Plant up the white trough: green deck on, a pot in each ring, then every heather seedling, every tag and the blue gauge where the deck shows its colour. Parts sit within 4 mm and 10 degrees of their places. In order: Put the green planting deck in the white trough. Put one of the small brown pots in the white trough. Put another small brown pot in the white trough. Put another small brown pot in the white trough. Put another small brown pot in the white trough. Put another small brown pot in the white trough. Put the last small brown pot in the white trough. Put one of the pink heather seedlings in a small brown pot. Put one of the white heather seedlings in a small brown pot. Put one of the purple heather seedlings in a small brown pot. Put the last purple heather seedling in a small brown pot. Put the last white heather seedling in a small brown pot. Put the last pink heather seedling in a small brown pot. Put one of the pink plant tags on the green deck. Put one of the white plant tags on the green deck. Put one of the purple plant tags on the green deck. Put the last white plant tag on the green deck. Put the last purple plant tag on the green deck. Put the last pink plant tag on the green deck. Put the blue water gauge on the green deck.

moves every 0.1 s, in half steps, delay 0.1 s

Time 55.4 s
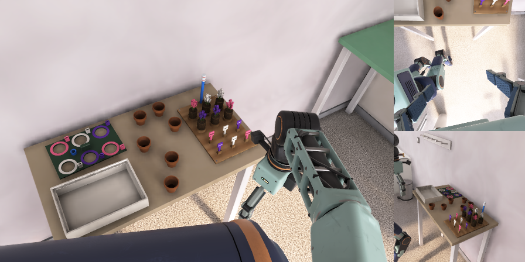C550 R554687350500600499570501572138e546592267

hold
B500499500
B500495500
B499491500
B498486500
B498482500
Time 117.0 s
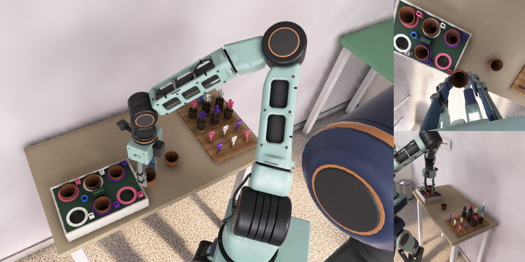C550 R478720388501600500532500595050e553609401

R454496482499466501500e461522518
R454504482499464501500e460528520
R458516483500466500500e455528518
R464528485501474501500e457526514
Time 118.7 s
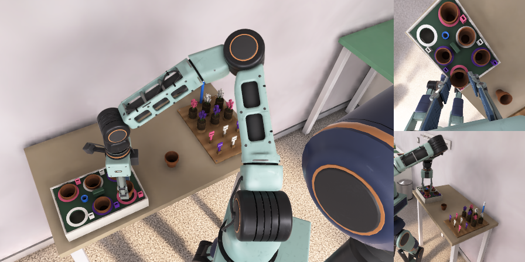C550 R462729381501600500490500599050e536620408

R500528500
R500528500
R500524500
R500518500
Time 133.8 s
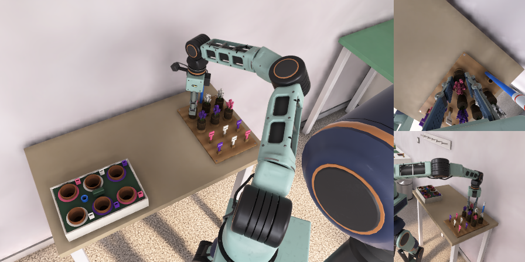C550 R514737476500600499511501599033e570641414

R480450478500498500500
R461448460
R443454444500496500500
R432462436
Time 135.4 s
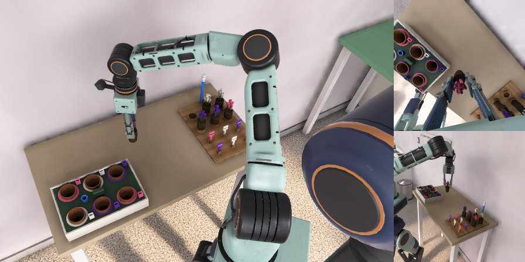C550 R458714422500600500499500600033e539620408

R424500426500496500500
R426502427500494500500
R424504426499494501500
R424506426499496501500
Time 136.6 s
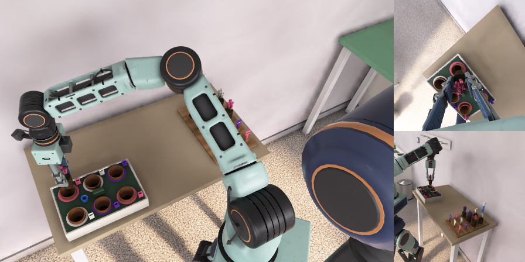C550 R417720383501600499491501600033e500627398

R499510499
hold
hold
hold
hold
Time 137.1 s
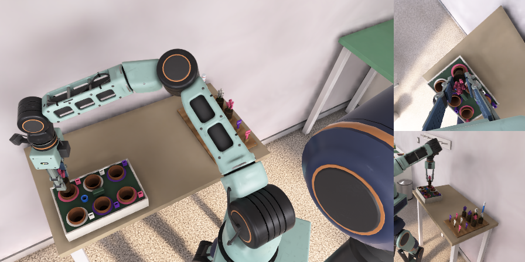C550 R416723382500600499490501600033e499629398

R501508501501498499500
R501516501500498497500
R500522500
R500526500
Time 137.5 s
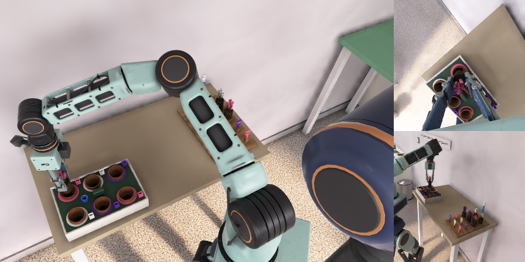C550 R417726382501600499489501599033e498630398

R500532500
R500536500
R500532500
R500522500
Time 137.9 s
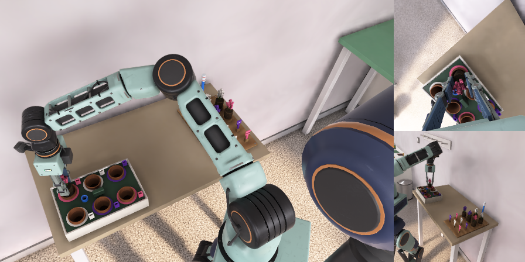C550 R417733382502600499490501599033e496634399

R500514500
R500510500500500500508
R500506500
hold
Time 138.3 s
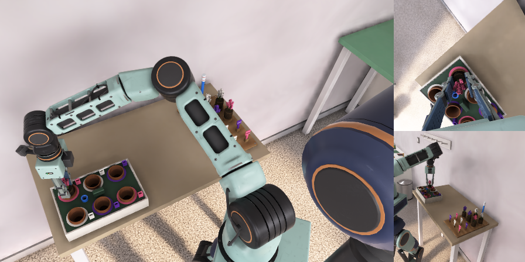C550 R417735382501600499489501599036e496635399

hold
hold
hold
R500490500
R500476500
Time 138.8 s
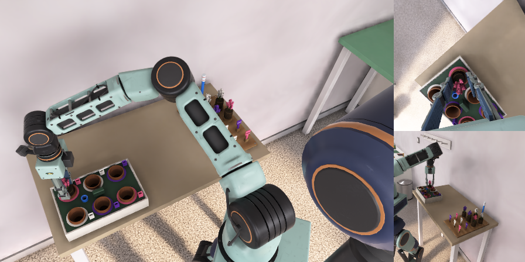C550 R417735382501600499490501599041e496635399

R500456500
R500436500
R506418503
R512408511500500500506
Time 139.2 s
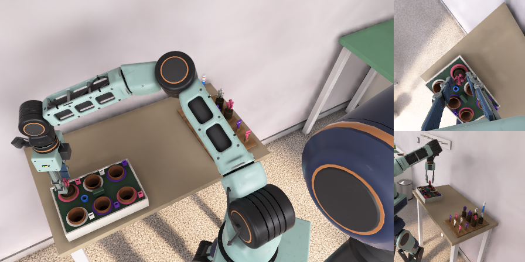C550 R417724382501600499489501599041e498631399

R529412527500502500500
R547420544500504500500
R563438559500506500500
R570454566500506500500
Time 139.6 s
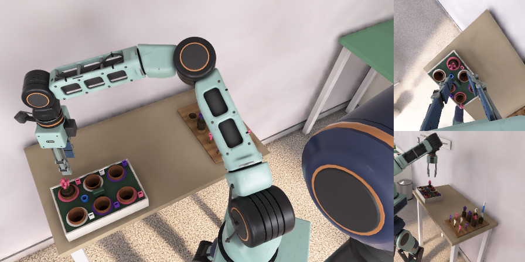C550 R426704391500600500492500600048e512618400

R574468570499506499500
R576476571499506499500
R579484574500506497500
R578488571501506499500e571496512
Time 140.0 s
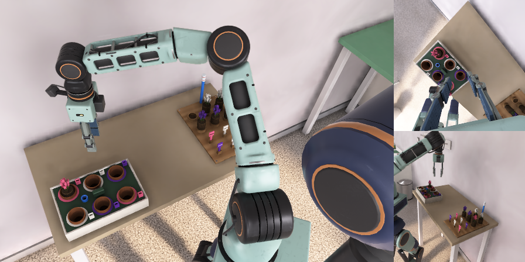C550 R441698404500600499496501600048e525614402

R579494574501508499500
R579498574500508500500
R577500576500506500500
R579502574499506499500
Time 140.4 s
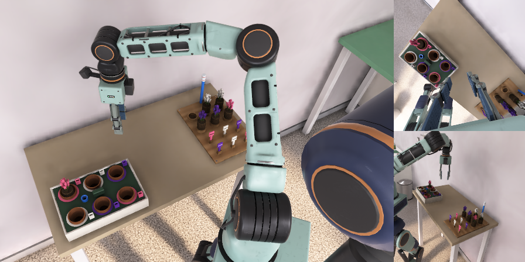C550 R458697420500600500502500600048e541614404

R579506574500506497500
R579508574501506499500
R577510573501508499500
R579512574500508500500
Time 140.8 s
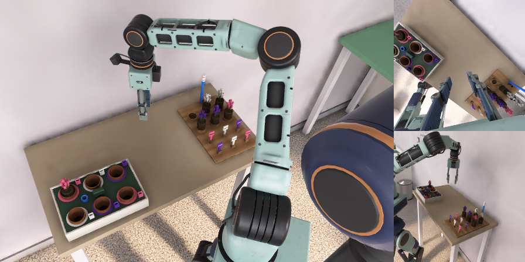C550 R476698437500600499506501600048e554615405

R577514573500506500500
R578514571501506499500
R578516571501506499500
R577520573501506499500
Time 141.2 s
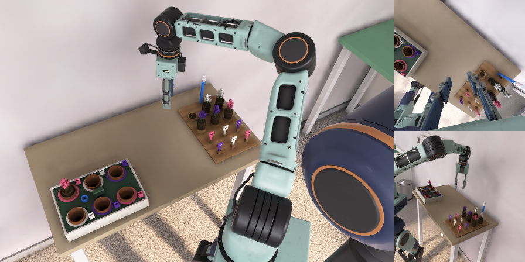C550 R493701452500600499511501599048e564618405

R579522574501506499500
R576524571501506501500
R574526570501508501500
R571528567501506499500
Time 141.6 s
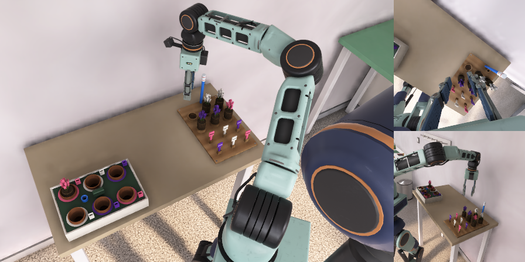C550 R512707470499600499517501599048e572626408

R565530562501506499500
R557530554
R545528540501504499500
R531526529
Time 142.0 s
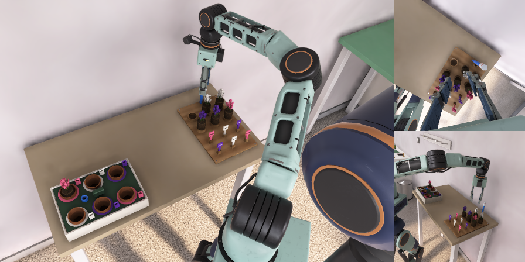C550 R523713481499600499520501598048e573632410

R517524516
R507518507
R503510503
hold
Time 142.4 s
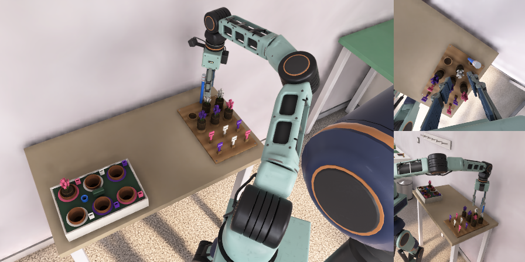C550 R527718484500600499521501598048e573636411

R499500501
hold
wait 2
R500508500
R500518500
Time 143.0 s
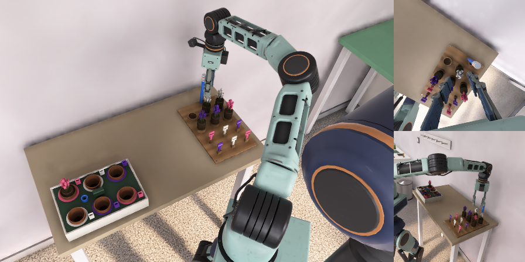C550 R527718484500600499521501598047e573636411

R501536499501502501500
R503548500
R503556500
R500558500
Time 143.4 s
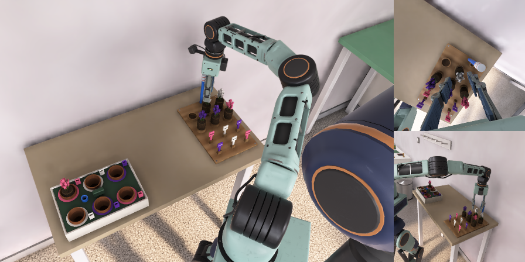C550 R527728484499600500521500598047e574640412

R499548501
R500538500
R500526500
R500518500
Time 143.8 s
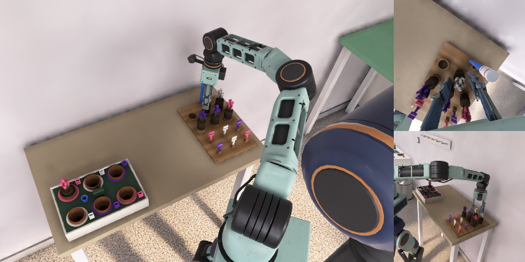C550 R527736484499600500521500598048e574644414

R500510500e493494502
R500508500e490488502
hold
hold
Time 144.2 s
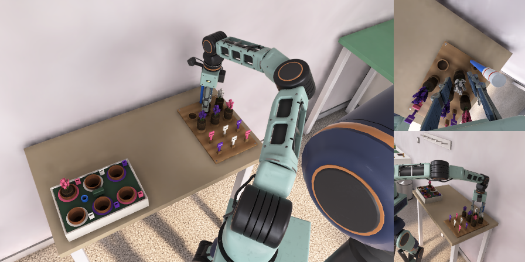C550 R527739484499600500521500598048e573644414

hold
R500500500500500500485
hold
hold
hold
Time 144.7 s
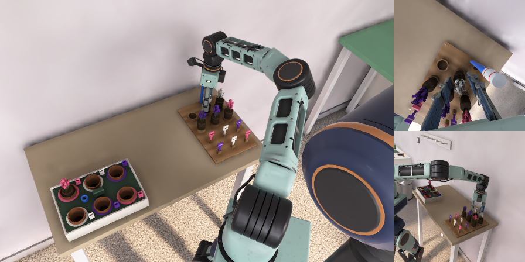C550 R527739484499600500521500598035e573644414

hold
hold
hold
hold
R500490500
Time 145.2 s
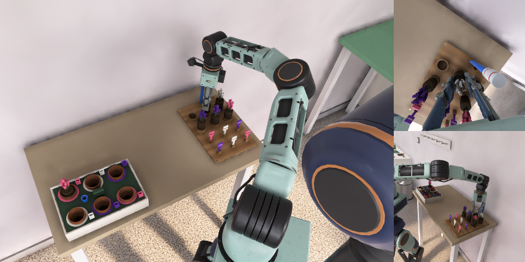C550 R527739484499600500521500598033e573644414

R500478500
R500462500
R500446500
R499426499
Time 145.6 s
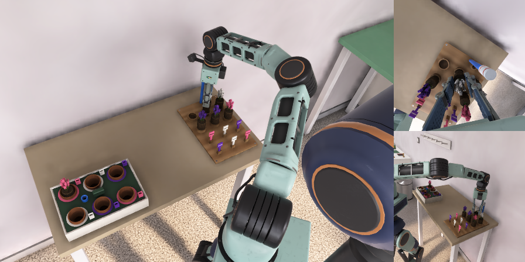C550 R527733484499600500521500598033e573641413

R496410493
R482410478
R468418461
R453432442
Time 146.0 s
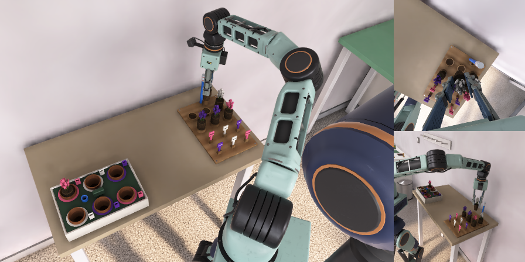C550 R524714481499600500521500598033e573632410

R444446431
R437462424
R434472421
R434480418
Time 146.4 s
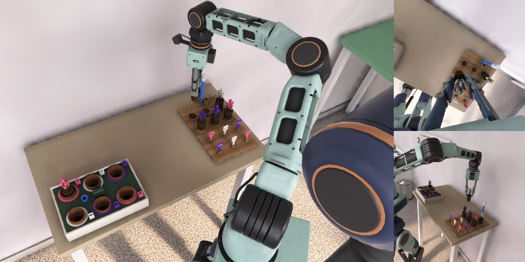C550 R512703466500600501521499598033e573620404

R434486418
R434492418
R431496416
R433498420
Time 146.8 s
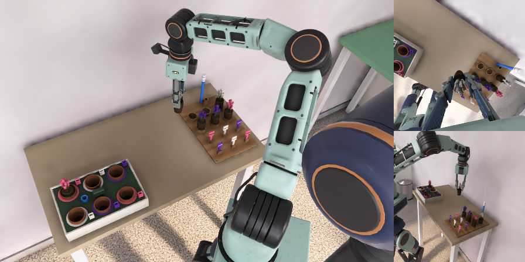C550 R496700445500600501521499598033e568611399

R432500417
R432504417
R434506418
R432508417
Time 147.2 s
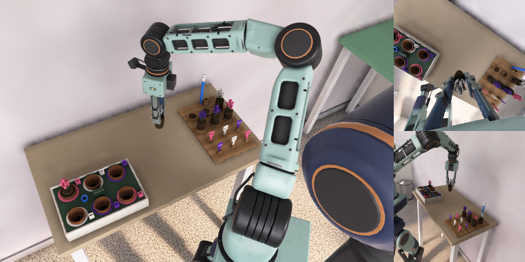C550 R483701429500600501521499598033e562607398

R432510417
R432512417
R434514418
R434516418
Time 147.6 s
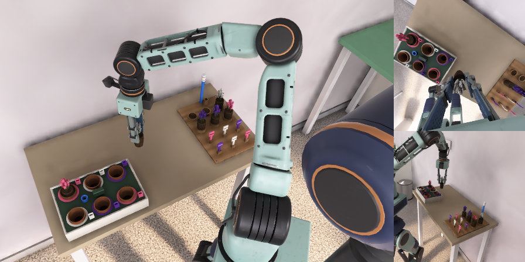C550 R466704409501600500521499598033e547604397

R434516418
R434518418
R434520418
R434522418
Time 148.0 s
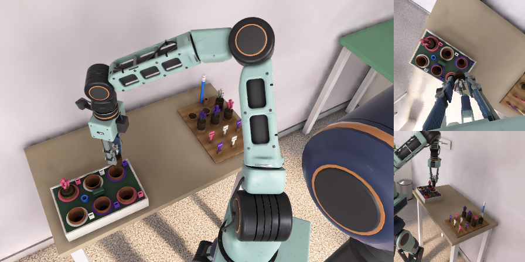C550 R453707393501600500521499598033e536604396

R435524420
R437528421
R437530424499498501500
R444528431
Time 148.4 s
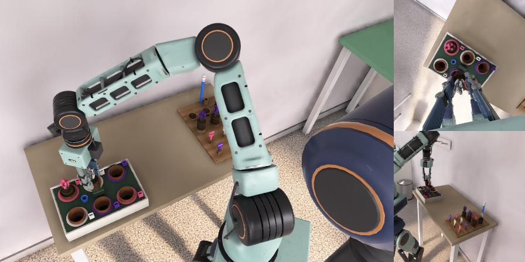C550 R439713376501600500521499598033e518607394

R454528441
R465528456
R474528467
R484522482
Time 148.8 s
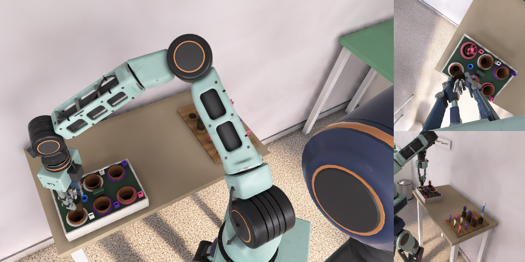C550 R429720364501600500521500598033e505612391

R493518493
hold
R500502500
hold
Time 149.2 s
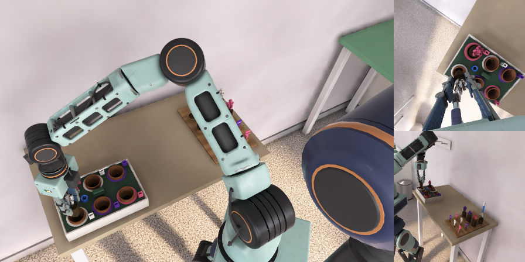C550 R428723362500600500521500598033e501615390

hold
hold
R501506499
R501516499499502499500
R500524497
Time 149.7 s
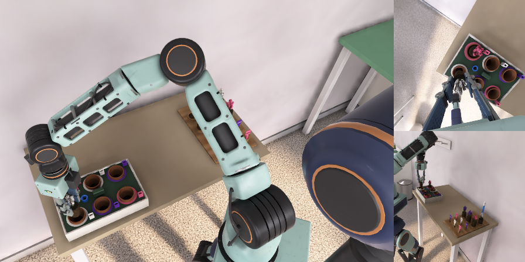C550 R428724362501600500521500598033e501616391

R500528500500500500500
R500532500
R500534500
R500530500
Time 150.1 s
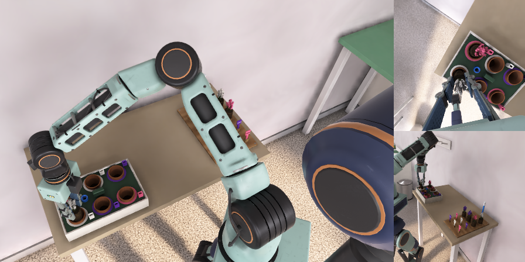C550 R428730362501600499521500598033e499618391

R500522500
R500514500
R500510500500500500509
hold
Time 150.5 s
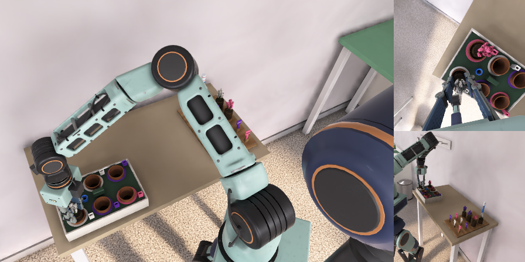C550 R428735362501600499521500598033e497621392

R500502500
hold
hold
hold
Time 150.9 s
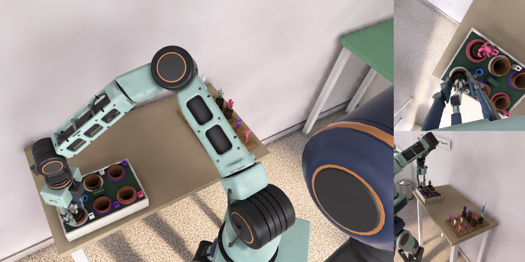C550 R428735362501600499521500598042e497621392

R500490500
R500476500
R500456500
R501436501
